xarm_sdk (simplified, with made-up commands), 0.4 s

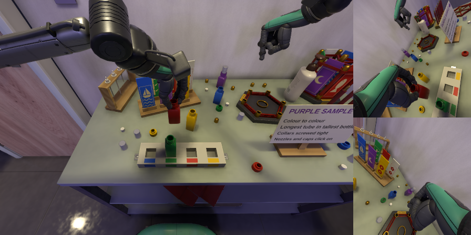R 602 -284 1063, 0 0 -100, 87 49 0, 0, tips 21 44 80, 17 48 125, 6 43 74, -10 40 66, -22 39 60. L 429 8 1021, 1 0 -100, -77 63 -1, 15, tips 16 -30 124, 24 -60 125, 7 -60 125, -10 -42 56, -22 -42 51. Base. Head 0 40. Camera 145 0 1278, 66 0 -75, 0 -100 0
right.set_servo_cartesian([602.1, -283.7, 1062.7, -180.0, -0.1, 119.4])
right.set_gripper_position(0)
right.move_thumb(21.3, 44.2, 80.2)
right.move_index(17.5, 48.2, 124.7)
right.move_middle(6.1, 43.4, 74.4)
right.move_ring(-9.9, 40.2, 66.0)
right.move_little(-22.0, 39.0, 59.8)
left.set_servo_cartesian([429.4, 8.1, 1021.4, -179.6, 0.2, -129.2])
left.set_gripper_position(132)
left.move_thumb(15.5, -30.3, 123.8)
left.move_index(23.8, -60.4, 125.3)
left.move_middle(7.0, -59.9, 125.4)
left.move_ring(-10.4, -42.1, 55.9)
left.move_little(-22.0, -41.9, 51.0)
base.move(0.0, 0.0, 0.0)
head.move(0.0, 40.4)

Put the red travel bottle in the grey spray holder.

right.set_servo_cartesian([602.1, -283.7, 1063.0, -180.0, -0.1, 119.4])
right.move_thumb(21.4, 43.9, 80.2)
right.move_index(17.5, 48.1, 124.8)
right.move_middle(6.0, 43.0, 74.3)
right.move_ring(-9.9, 40.1, 66.3)
right.move_little(-22.0, 39.0, 59.7)
left.set_servo_cartesian([381.9, -47.8, 972.5, -179.3, -0.1, -128.7])
left.set_gripper_position(2)
left.move_thumb(16.6, -45.7, 119.0)
left.move_index(22.5, -53.3, 123.1)
left.move_middle(5.9, -51.5, 121.9)
left.move_ring(-10.2, -42.1, 56.0)
left.move_little(-21.6, -41.8, 51.0)
